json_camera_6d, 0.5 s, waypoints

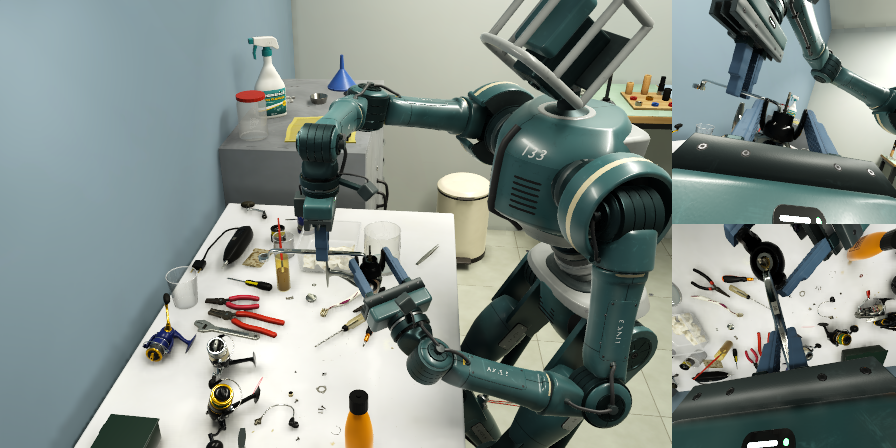R -24 49 1108, 2 87 49, -9 49 -87, 12. L 62 66 1107, -43 -76 49, 90 -31 32, 56. Base. Camera 1609, -2 -87 -49
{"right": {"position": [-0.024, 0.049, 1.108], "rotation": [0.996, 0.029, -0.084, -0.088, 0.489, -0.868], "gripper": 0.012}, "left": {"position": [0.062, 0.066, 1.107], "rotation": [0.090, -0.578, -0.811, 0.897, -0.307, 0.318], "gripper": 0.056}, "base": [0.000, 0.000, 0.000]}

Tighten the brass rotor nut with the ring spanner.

{"right": {"position": [0.001, 0.021, 1.156], "rotation": [0.689, 0.348, -0.636, -0.724, 0.363, -0.586], "gripper": 0.000}, "left": {"position": [0.062, 0.065, 1.107], "rotation": [0.091, -0.577, -0.812, 0.897, -0.306, 0.318], "gripper": 0.046}, "base": [0.000, 0.000, 0.000]}
